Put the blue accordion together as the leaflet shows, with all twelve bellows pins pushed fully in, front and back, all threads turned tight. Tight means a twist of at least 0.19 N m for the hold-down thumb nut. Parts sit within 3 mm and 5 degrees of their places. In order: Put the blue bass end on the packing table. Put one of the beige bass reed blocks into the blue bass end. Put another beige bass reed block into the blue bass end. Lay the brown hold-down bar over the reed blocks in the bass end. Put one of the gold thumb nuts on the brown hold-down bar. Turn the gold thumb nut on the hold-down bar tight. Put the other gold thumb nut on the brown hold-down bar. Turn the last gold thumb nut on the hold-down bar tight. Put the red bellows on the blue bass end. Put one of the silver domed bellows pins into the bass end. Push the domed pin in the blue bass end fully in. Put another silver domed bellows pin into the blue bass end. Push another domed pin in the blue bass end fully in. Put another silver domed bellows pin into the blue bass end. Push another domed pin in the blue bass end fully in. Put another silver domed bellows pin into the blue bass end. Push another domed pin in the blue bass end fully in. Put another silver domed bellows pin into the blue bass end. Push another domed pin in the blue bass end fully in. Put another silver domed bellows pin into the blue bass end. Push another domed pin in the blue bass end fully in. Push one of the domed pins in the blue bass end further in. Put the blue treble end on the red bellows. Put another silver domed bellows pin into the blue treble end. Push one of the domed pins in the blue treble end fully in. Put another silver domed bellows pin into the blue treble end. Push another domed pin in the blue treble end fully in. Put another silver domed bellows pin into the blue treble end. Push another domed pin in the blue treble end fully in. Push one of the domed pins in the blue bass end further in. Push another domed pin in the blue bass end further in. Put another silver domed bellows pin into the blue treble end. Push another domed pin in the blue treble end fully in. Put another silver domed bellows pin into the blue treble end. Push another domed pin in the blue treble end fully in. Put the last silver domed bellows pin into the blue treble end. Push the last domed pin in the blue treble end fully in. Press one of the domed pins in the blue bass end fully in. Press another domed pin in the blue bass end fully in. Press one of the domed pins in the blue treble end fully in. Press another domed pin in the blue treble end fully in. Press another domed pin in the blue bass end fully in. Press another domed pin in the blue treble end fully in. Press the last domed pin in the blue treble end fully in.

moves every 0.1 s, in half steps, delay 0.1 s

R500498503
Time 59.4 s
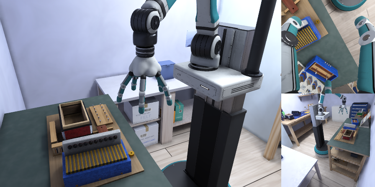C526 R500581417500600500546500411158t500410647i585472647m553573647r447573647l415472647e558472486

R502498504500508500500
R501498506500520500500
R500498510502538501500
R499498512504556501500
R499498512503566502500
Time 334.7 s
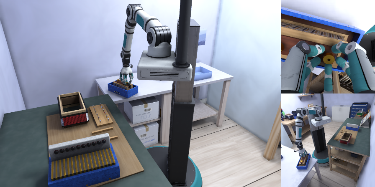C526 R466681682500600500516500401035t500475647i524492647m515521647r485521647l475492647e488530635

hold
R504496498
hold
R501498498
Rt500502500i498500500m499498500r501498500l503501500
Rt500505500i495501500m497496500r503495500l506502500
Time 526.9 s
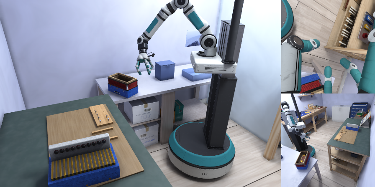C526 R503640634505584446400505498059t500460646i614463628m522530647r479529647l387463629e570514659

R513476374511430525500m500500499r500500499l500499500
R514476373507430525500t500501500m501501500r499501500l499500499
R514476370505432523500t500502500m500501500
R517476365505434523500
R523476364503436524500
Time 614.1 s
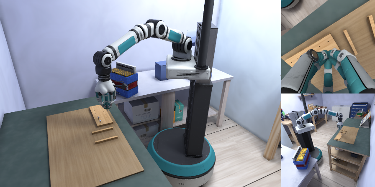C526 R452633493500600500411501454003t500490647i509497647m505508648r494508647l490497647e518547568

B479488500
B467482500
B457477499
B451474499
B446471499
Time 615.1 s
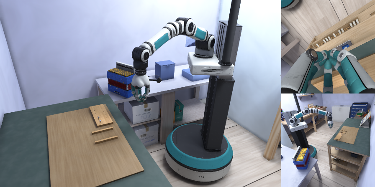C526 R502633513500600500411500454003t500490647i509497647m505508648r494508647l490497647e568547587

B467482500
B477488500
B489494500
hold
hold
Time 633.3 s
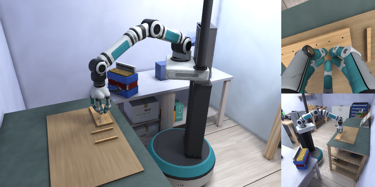C526 R440645500500600500426500433016t500484647i516495646m510513647r490513647l484495647e509547568

B510506499
hold
hold
hold
hold
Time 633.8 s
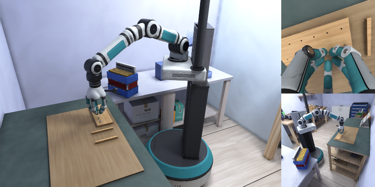C526 R438644499500600500426500433016t500484647i516495646m510513647r490513647l484495647e507547567

hold
hold
hold
R505500496
R506504492
R507508490
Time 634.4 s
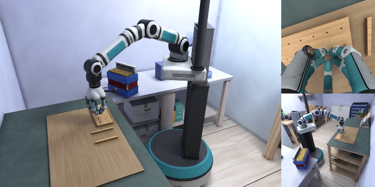C526 R437645499500600500426500433016t500484647i516495646m510513647r490513647l484495647e506548567

R503512492
R502516497
R503520500
R504516501
R503512502
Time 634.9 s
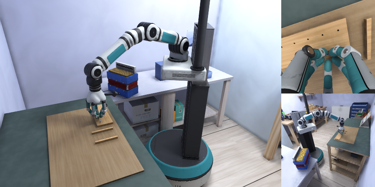C526 R438650497500600500426500433016t500484647i516495646m510513647r490513647l484495647e506551565

R503508502
R500504503
R502500501
hold
R503498502
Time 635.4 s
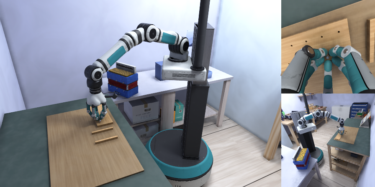C526 R438652497500600500426500433016t500484647i516495646m510513647r490513647l484495647e506552565

hold
Rt500502500i499500500m499499500r502498500l502501500
Rt500505500i496501500m497496500r504495500l505502500
Rt500505500
Rt500505500i496502500m497496500r504495499l505502500
Rt500505500i495502500m497496500r504494500l506502500
Rt500506500i495502500m496495500r505493502l506502500
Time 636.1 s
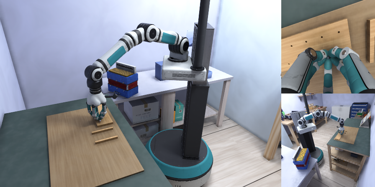C526 R438652497500600500426500433008t500488647i513496647m508510647r493510648l488496647e506552565

Rt500501499i494502500m496494501r501497499l508503501
Rt500502498i493501500m498497498r502497497l505501499
Rt500507496i492502495m494492494r508490493l510503493
Rt500512494i487504490m491488489r511486491l516505487
Rt500514492i483506487m489485487r513483488l520506485
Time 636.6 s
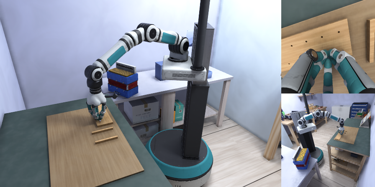C526 R438652497500600500426500433003t500490648i510497649m506508648r494508649l491497649e506552565

Ri484506488m489485488l519506487
hold
Rt500513493i484506490r512483488
Ri485505490l518505488
hold
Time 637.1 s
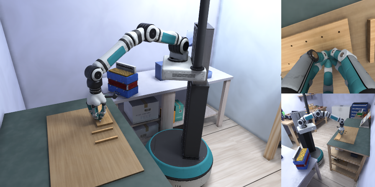C526 R438652497500600500426500433002t500491647i510497647m506508647r495507649l492498648e506552565

R502484501
R502468501
R502442501
R503424502
R503422502
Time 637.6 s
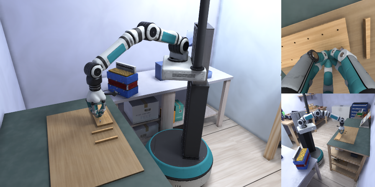C526 R438644497500600500426500433002t500491647i510497647m506508647r495507649l492498648e507547566

R503436502
R502462501
hold
R502498504i485506490m490486489r511482487l519504487
hold
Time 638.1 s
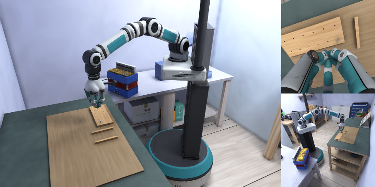C526 R438633497500600500426500433002t500491647i510497647m506508647r495507649l492498648e508544567

hold
hold
B495497500
Rm490485489l518506488 B485492500
B474486500
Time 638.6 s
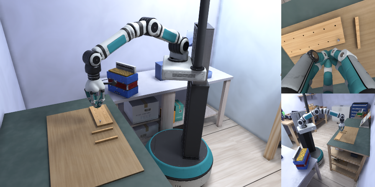C526 R439633497500600500426500433002t500491648i510497647m506508647r495507649l492497648e511544569

B465481501
B457476501
B450472501
B445470501
B443468501
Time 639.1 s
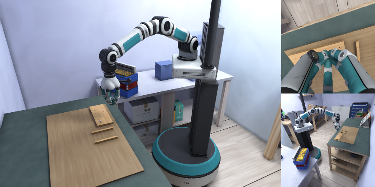C526 R463633506500600500426500433002t500491648i510497647m506508647r495507649l492497648e536544578

B442468501
B443469501
B446471501
B452473501
B459477501
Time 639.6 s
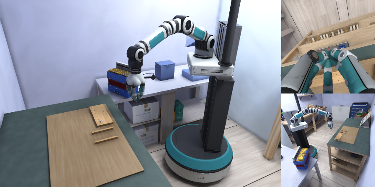C526 R493633517500600500426500432002t500491648i510497647m506508647r495507649l492497648e562544588

B468482500
B477488500
B488493500
hold
hold
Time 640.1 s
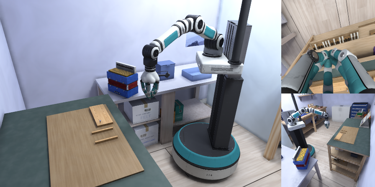C526 R510633523500600500427500432002t500491648i510497647m506508647r495507649l492497648e578545594

hold
R503496502i486506491m491485489r512483487l518507488
hold
hold
hold
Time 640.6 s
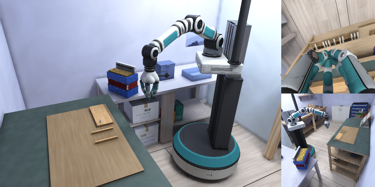C526 R509633523500600500426500432002t500491648i510497647m506508647r495507649l492498648e578544594

hold
R493506524500506497500
R482516553499512494500
R468530590498520489500i485505491l518505488
R464538617498528486500
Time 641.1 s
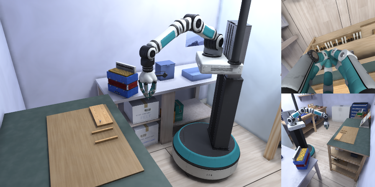C526 R505637533504600499421503439002t500491648i510497647m507508647r495507649l492498648e575543599

R467542633497532483500
R473542638497534483500
R481542641497536483500
R488542641496538482500
R498542644496540482500
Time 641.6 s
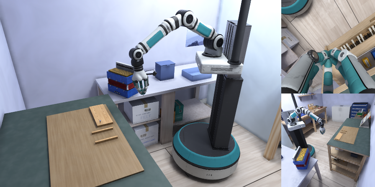C526 R499649569519598492407515467002t500491648i511497647m507508647r495507649l492497648e567538616

R505540646496542482500
R515538645494544481500
R521536643491546481500
R530534641491550481500
R537534641489554480500
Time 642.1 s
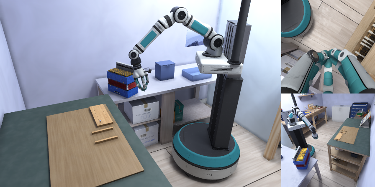C526 R503659607528593474405530505002t500491648i510497647m507508647r495507649l492497648e562535637

R544532639488558479500
R547530634487562481500
R546528626485564480500
R543526619484564481500
R534522610482564484500i485506490m489486489
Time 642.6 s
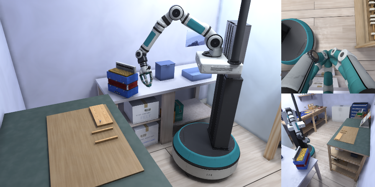C526 R515668641521582447429550549002t500491648i510497647m507507647r495507649l492497648e562535663

R525520603480566486500
R511518601476566488500
R496516603474566491500
R478516607472566498500
R462514613470564504500
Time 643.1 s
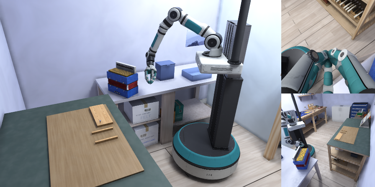C526 R515672668488566426471569566002t500491648i510497647m507508647r495507649l492497648e566542689

R448512618471560509500
R438508622472554515500
R431502625472548522500
R426498624475542529500
R424492618477536533500
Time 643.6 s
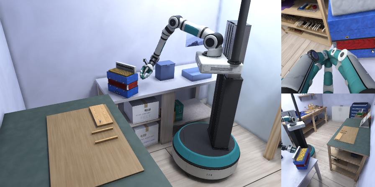C526 R499673698448544426489582556002t500491648i510497647m507508647r495507649l492497648e571557706

R425486606480530535500
R431488566486522530500
R438494522492514521500
R451498490496506512500
R467500477
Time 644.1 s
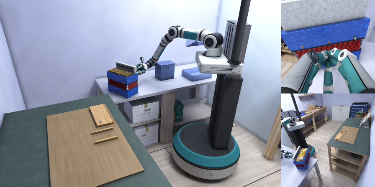C526 R480671716427518435479586547002t500491648i510497647m507508647r495507649l492497648e571580713

R484500481
hold
R500498497500502503500
hold
R501498496500500500500t501513492i486506491r511482487l518504488
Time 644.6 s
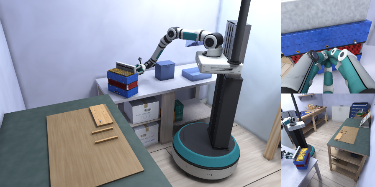C526 R477671715426517435478585548002t500491648i510497647m507508647r495507649l492497648e570580712

Rt501513493i487506492m489487490r510483488l517504489
R496498492500496500500t501511493i489505493m490489491r509484489l515503490
R489500487500492500500t501510494i490505494m491490492r509486490l514503491
R486502482499490502500t501510494i491504494m492491493r508487491l513503492
R486502482499492502500t501509495i491504495r508487492l512503493
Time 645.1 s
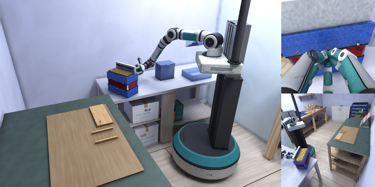C526 R475672713428517432477585547002t500491647i511497647m506508648r495507649l492497648e569582711

R489500487t501509495i492504495m493491494r508488492
R493500490500498500500t501509496l511503494
R494500491t501509496i492503496m493492494r508488492
R496500492t501508496
R496498495t501508495
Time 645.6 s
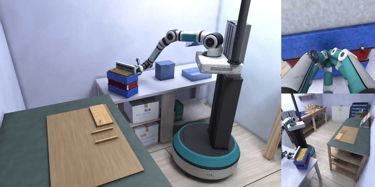C526 R473672710431517430475586545003t500491648i511497648m507508648r495507649l492497648e567586709

R498498496t501508495
R497498493t501508495
R496498492t501508496i493503496r507488493l510503494
hold
hold
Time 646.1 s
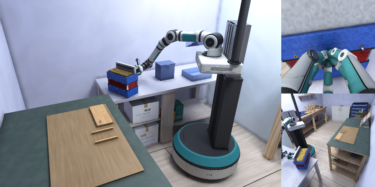C526 R472672709430517430475586545003t500491647i511497648m506508648r494507649l492497648e567586709

hold
R501498498
R504498501
R503498502
hold
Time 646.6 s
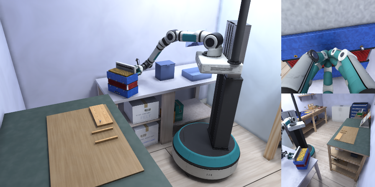C526 R472672710431517430475586545003t500491648i511497648m506508648r494507650l492497648e567586709

R498498499
R498498496t501508496m494492495r509489492
R496498495
R496498492
hold
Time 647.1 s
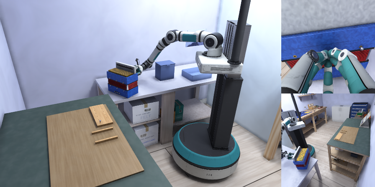C526 R472673710430517430475586545003t500491648i511497648m507508648r495507649l492497648e567586709

Rt501508496r508488492
Rt501508496m493492494
Rt501508496
R498498496t501508496
R501498498t501508495
R504496501t501508495
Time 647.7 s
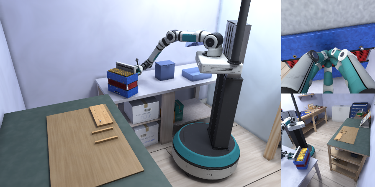C526 R472673710430517430475586545003t500491648i511497648m507508648r495507649l492497648e567586709

R506496499t501508495
R506496495t501508496
Rt501508496
R501498496t501508496
R497500493t501508496
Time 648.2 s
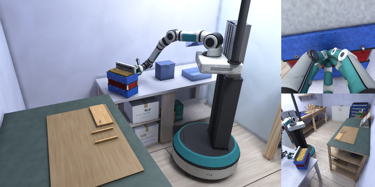C526 R473672709430517430475586545003t500490648i511497648m507508648r495507649l492497648e567585709

R496500492t501508496
Rt501508496
Rt501508496
Rt501508496
Rt501508496
R499498494t501508496l509502495
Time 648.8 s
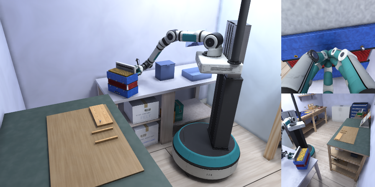C526 R472672709430517430475586545003t500491648i511497648m507508648r495507649l492497648e567586709

R502496497t501508496
R504496501t501508496
R503498502t501508496i493502496
R500500503t501508495
R497500500t501508495
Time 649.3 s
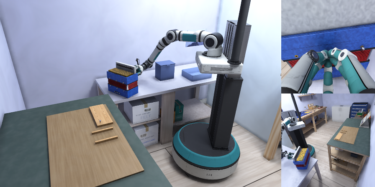C526 R473672709431517430475586545003t500490648i511497648m507508648r495507649l492497648e567585709

R497500498t501508496i492503496
R497500493t501508496
R497498493t501508496
Rt501508496
Rt501508496
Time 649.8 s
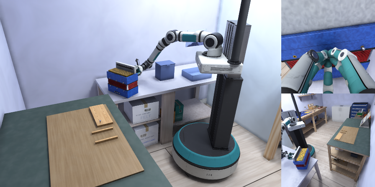C526 R472673709431517430475586545003t500490648i511497648m507508648r495507649l492497648e567586708

Rt501509496
Rt501509496
Rt501509495
Rt501508495
R501498498t501508495m494493495
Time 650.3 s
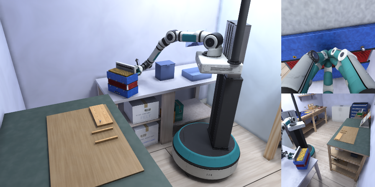C526 R472673709431517430475586545003t500491648i511497648m507508648r495507649l492497648e567586708

R501498496t501508495
Rt501508496
R501498498t501508496
Rt501508496i493503496
Rt501509496
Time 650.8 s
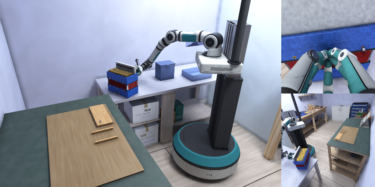C526 R471673708430517430475586545003t500490648i511497648m507508648r495507649l492497648e567586708

R501498498t501509495
R499498494t501509495
R496500492t501508495
R492500494t501508496r509488492
R492500497t501508496
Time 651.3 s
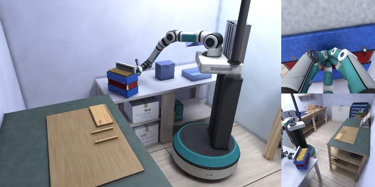C526 R470673708431517430475586545003t500490648i511497648m507508648r495507649l492497648e566587708

R497500498t501508496
Rt501508495i492503495l509503495
Rt501508495
Rt501508496
Rt501505498i496502498m496496497r505493495l505502497
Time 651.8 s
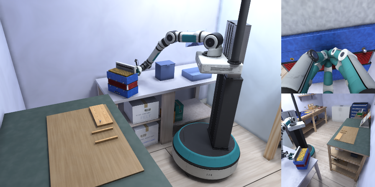C526 R470674707431517430475586545003t500491647i511497647m507508648r495507649l492497648e566588707

Rt500501500i499500500m499499500r501499500l501500500
R501500498t500499500i501500500m500501500r499501499l499500500
R501502498
R501502498t500499499i501500499m500500499r500501498l499499499
Rt500499500i501500500m501501500r499501499
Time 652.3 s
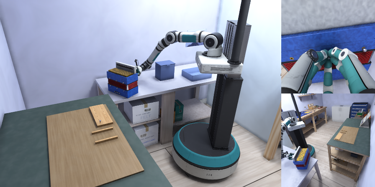C526 R470674708430517430475586545007t500489648i513497648m508510648r493509649l490497648e566588708

R503500500t500495500i504499500m503503499r498503499l496499500
Rt500493500i506498500m503505499r496505499l494498500
Rt500494499i503498499m501503499r497504499l495499499
Rt500498499i500499499m500501499r498502499
hold
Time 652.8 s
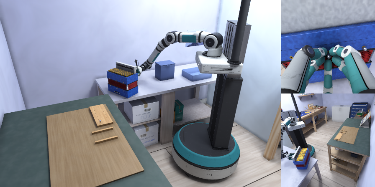C526 R470674708430517430475586545017t500483647i516495647m510513647r490513647l485495647e566588708

Rt500501500
Rt500501500
R505498503
R512498514500504500500
R518498520500508500500
R515496520501510498500
R506496516501508498500
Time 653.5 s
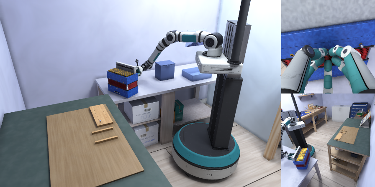C526 R472674711428517433477586546016t500484647i516495647m509513646r490513647l484495647e567586709

R494496513l501500500
R487498508
R486498500
R489496492
R491494491
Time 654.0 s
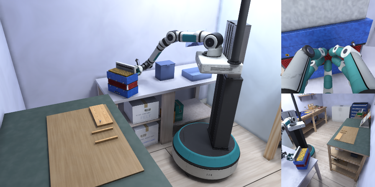C526 R470674713426517435478586547016t500484647i516495647m509513646r490513647l485495647e567587709

R495492494
R494494491
R494496491
hold
R500498497l499500500
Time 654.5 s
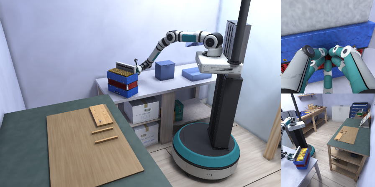C526 R468673711426518435479586547016t500484647i516495647m509513646r490513647l486495646e566587708

hold
Rl498500501
hold
hold
R501498496l497500501
